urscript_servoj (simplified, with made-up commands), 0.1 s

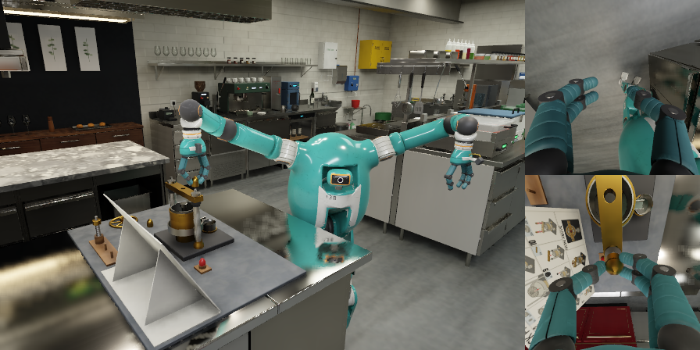R joints 121 91 -100 50 104 -109 -142, 402 -619 289, 1 0 -100, -55 83 0, 16, tips 0 -17 145, 12 17 146, -12 16 146. L joints 128 99 -104 109 -65 96 -42, 364 385 217, -1 0 -100, 27 -96 0, 40, tips 0 29 145, 12 -28 146, -12 -28 146. Torso joints 486. Base. Camera 1547 -525 658, -95 12 -30, 12 99 0
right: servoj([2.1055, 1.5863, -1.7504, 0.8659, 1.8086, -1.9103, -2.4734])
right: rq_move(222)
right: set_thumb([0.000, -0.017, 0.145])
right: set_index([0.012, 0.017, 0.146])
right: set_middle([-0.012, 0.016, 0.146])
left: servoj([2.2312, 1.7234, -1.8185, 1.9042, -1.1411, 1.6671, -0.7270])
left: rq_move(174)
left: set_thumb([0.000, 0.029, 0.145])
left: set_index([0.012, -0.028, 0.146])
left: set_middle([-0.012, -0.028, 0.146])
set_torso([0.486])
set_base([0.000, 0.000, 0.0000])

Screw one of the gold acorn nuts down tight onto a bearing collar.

right: servoj([2.0740, 1.5432, -1.7533, 0.7762, 1.8314, -1.9304, -2.5198])
right: rq_move(252)
right: set_thumb([0.000, 0.008, 0.132])
right: set_index([0.012, -0.004, 0.137])
right: set_middle([-0.012, -0.002, 0.139])
set_base([0.000, 0.000, 0.0001])
